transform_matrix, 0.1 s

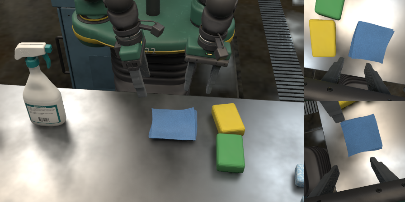R 412 15 117, -1 20 -98, 100 2 0, 75. L 398 165 103, 1 -13 -99, 4 -99 13, 50. Base. Camera 1203 131 786, -73 -9 -68, -11 99 -1
right matrix: -0.016 1.000 -0.005 0.412 0.980 0.017 0.201 0.015 0.201 -0.002 -0.980 0.117; gripper: 0.075
left matrix: 0.999 0.041 0.005 0.398 0.041 -0.990 -0.133 0.165 0.000 0.133 -0.991 0.103; gripper: 0.050
base: 0.000 0.000 0.000

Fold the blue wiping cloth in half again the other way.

right matrix: -0.016 1.000 -0.006 0.413 0.979 0.017 0.203 0.013 0.203 -0.002 -0.979 0.116
left matrix: 0.999 0.041 0.005 0.399 0.041 -0.991 -0.130 0.163 -0.001 0.130 -0.991 0.104
base: -0.007 0.006 0.000
